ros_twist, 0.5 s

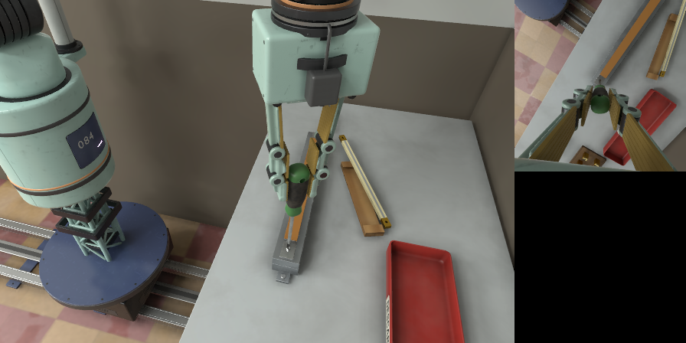R 769 -258 224, 0 0 -100, 90 44 0, 32. Camera 815 -641 600, -20 70 -68, 96 27 -1

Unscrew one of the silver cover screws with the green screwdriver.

twist: {linear: {x: -0.003, y: -0.003, z: 0.001}, angular: {x: 0.00, y: -0.02, z: -1.55}}
gripper: {position: 0.000}
